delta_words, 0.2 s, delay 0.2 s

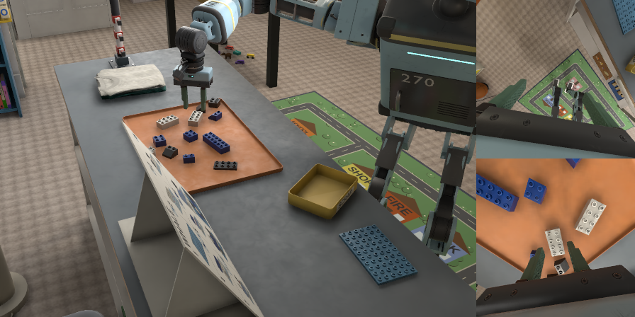R -135 719 1400, 0 100 -1, -98 0 19, 45. L 608 545 960, 0 100 0, -89 0 45, 110. Base. Camera 780, 0 55 84, 100 0 0

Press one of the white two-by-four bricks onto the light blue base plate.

R down 28 tipaway 1
